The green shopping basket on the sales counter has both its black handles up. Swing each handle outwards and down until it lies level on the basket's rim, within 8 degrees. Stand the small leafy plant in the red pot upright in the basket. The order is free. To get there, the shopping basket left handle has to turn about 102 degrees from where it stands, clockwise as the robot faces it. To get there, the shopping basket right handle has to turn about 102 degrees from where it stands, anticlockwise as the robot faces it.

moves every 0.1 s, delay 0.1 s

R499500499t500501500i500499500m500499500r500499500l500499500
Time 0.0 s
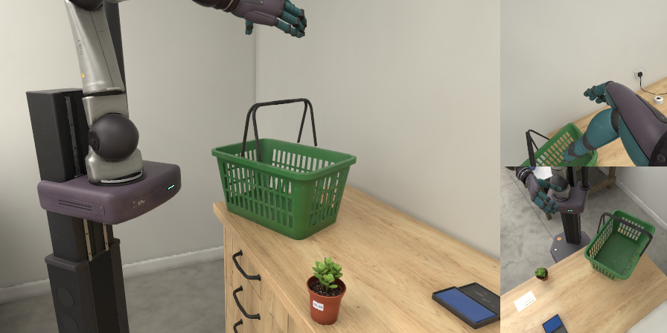C516 R513478462528549583596488475096t515488623i521606624m504606625r487607622l472604602e403456479

R503503503500500503500t500512501i500488501m500488500r500488500l500491505
R510507508499500507500t500512501i500486501l500492504
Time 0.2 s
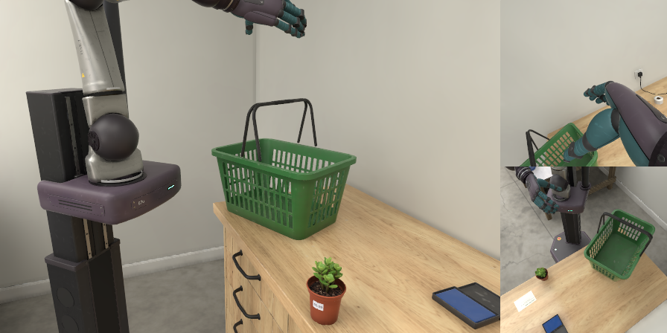C516 R513478462528549583596488475096t515489623i521604625m504605625r487605622l472603603e403456479

R517514515498500512500t500514501i500487500m500488500r500489500
R522519520496501516500t500513500i500488500m500488500r500488500l501489503
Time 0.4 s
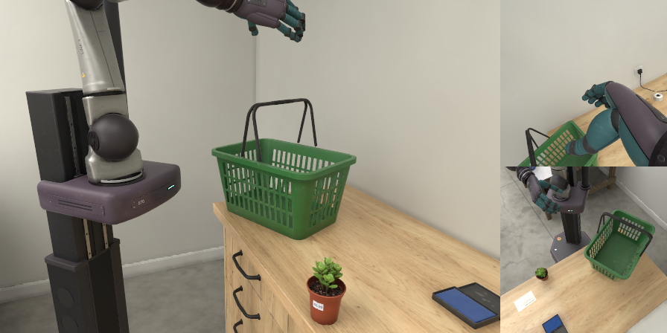C516 R515479464525550583597492475079t515499624i521593625m504595625r487595622l472596607e403455478

R522524523494502519500t500513500i500488500m500488500r500488500l500487502
R518526525492503520500t500512500i500488500m500488500r500489500l500488501
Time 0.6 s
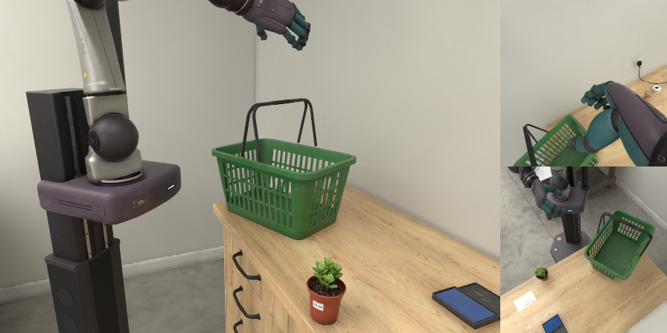C516 R519483468520555581597501475064t515508625i521585625m504588625r488588622l473588610e405455476

R512527526490504520500t500511500i500488500m500488500r500488500l500493499
R506528527487506518500t500510500i500495500m500488500r500488500l500492499
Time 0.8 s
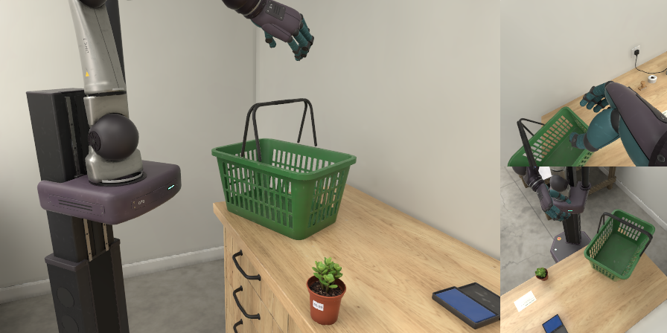C516 R522488472514560578596512473049t515515625i521577625m504580625r488581622l473580610e407455475

R499529527485506517500t500503500i500495500m500495500r500495500l500497500
R493530527484507515500t500502500m500496500r500496500l500496500
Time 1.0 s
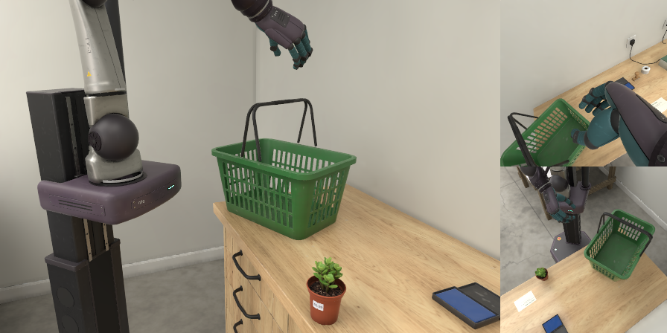C516 R523493476510567573593520469037t515521625i521573625m504573625r488573622l473575609e408455474

R488531528483507513500m500499500
R483533529482508512500t501508498i500496499m500496499
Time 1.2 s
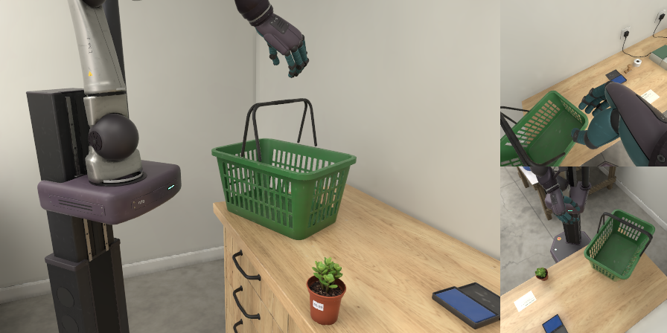C516 R522499481506575566589526463035t515521625i521571625m504571625r488572622l473574609e407455474

R476536529482509510500t500503500i500498500m500499500
R471538530482510508500t499500500i500501500
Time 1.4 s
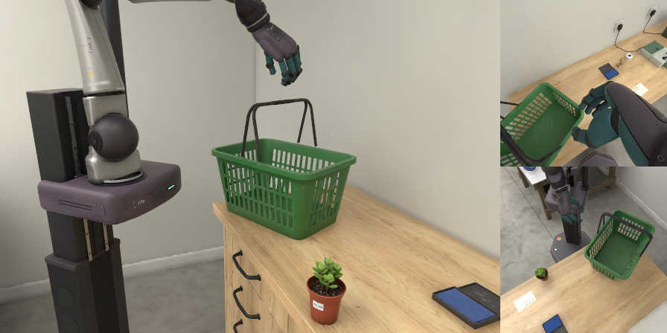C516 R519505486503582558586528456029t516525624i521569625m504570625r488571622l473573609e405455475

R466539530482510505500t499498501
R464539529484509503500t500499500i500501500
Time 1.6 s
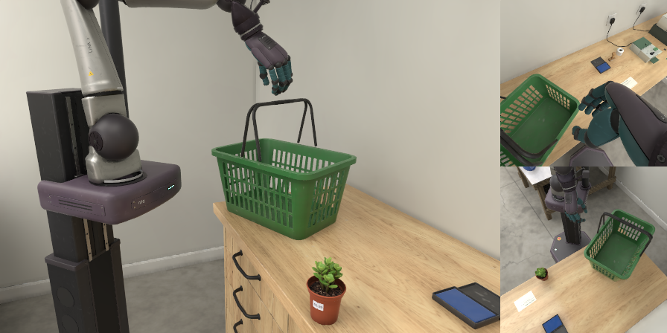C516 R514512491502587549582527449030t515524624i521570625m504570625r488571622l473573609e401456477

R464537527486509500500e473507504
R465535524489508498500e478504486
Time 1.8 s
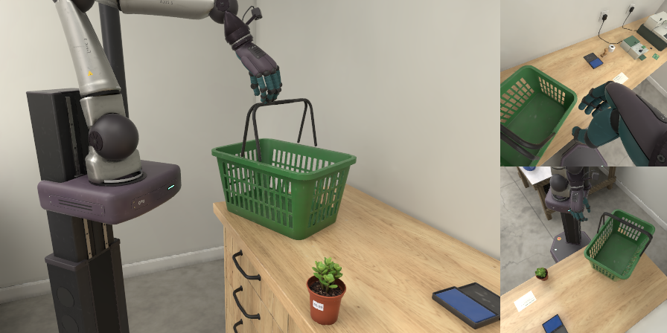C516 R508519496504592540578522442031t515524624i521570625m504570625r488571622l473573609e396457480

R467532521492507496500e484502471
R469529518494506495500e491500467
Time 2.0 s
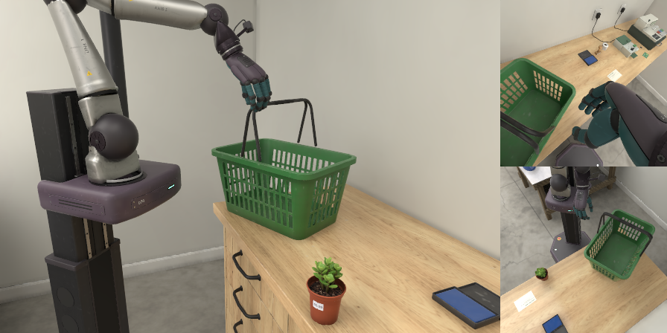C516 R502525500507594533576517437031t515524624i521570625m504570625r488571622l473573609e392458479

R472527517496505494500e497500467
R473526517498505493500e501500468
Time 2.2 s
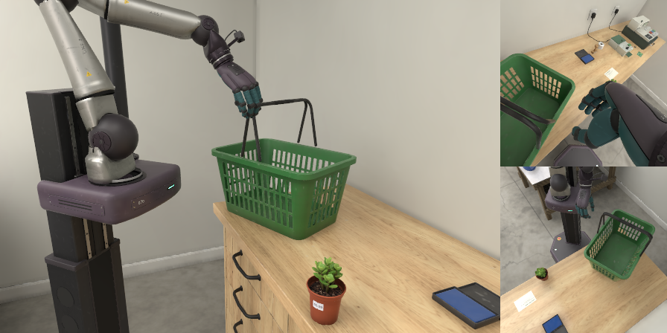C516 R497530503511595530574513434031t515524624i521570625m504570625r488571622l473573609e389458473

R474526516500504492500e503500470
R474525515501504491500e504500475
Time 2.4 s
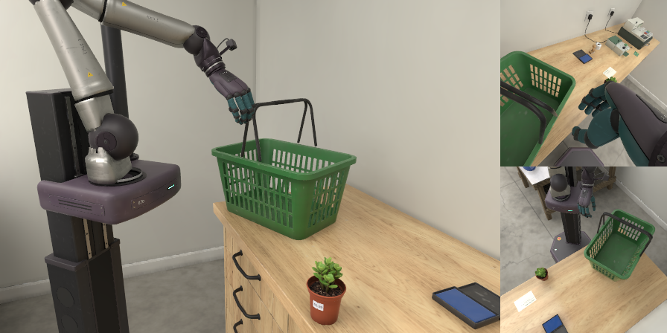C516 R493534506516595528572509432031t515524624i521570625m504570625r488571622l473573609e389458468

R475524514501503490500e505499481
R476523513502503490500e504500487
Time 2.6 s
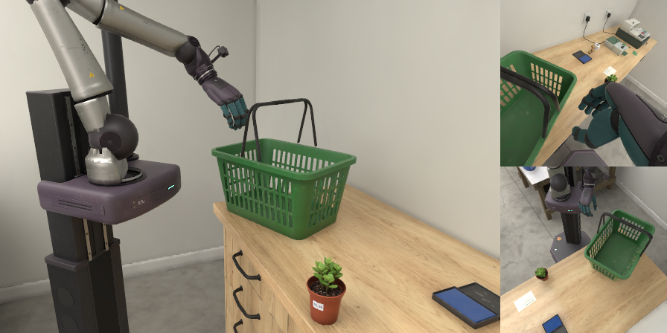C516 R489539508521593528571505430031t515524624i521570625m504570625r488571622l473573609e389458463

R481518510502502492500e503500493
hold
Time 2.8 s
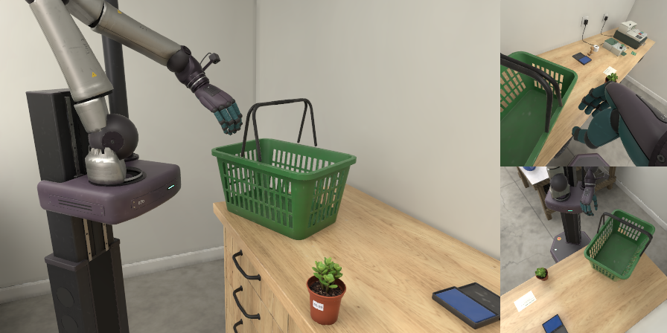C516 R485543511528592529570501429031t515524624i521570625m504570625r488571622l473573609e390458461

hold
hold
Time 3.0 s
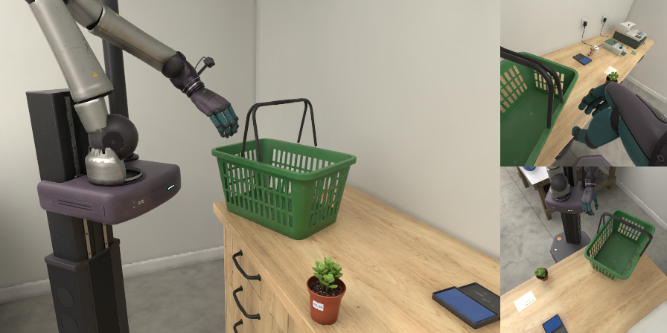C516 R483544512530591529570500429031t515524624i521570625m504570625r488571622l473573609e391458460

R499500499501500500500
hold
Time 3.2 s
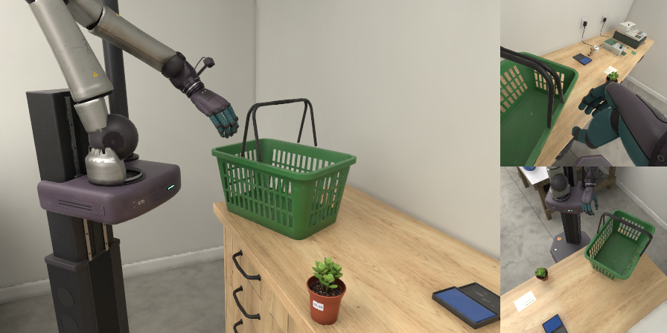C516 R484544512530591529570500429031t515524624i521570625m504570625r488571622l473573609e391458460

hold
R506506505502500498500
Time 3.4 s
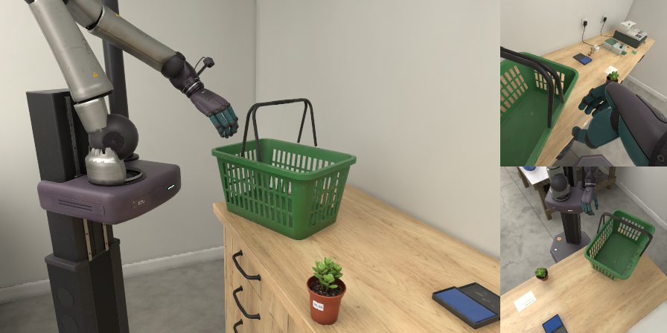C516 R483544512530590530570500429031t515524624i521570625m504570625r488571622l473573609e390458460

R514513511503500496500
R522517520505500495500
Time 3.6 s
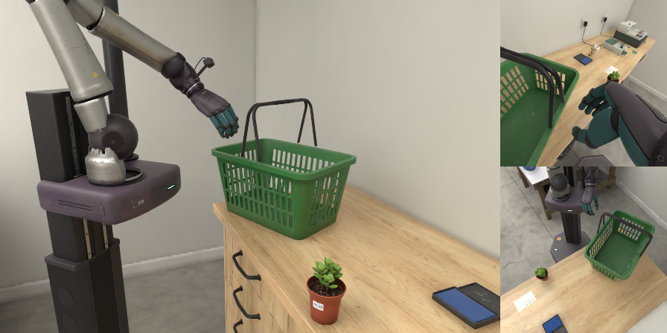C516 R484545513531590531570500429031t515524624i521570625m504570625r488571622l473573609e391458460

R527516525505500496500
R527512526504500497500
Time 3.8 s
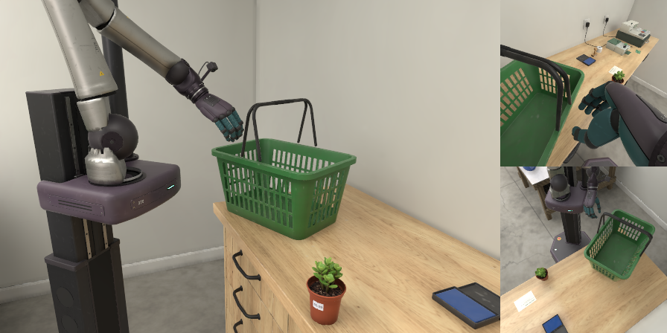C516 R488548517534588533570500429031t515524624i521570625m504570625r488571622l473573609e397456463

R524507525
R510500524
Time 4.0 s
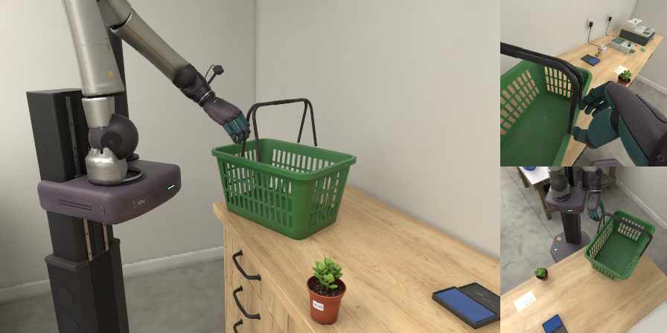C516 R493550521535587535570500428031t515524624i521570625m504570625r488571622l473573609e407455466

R496494524
R485488524
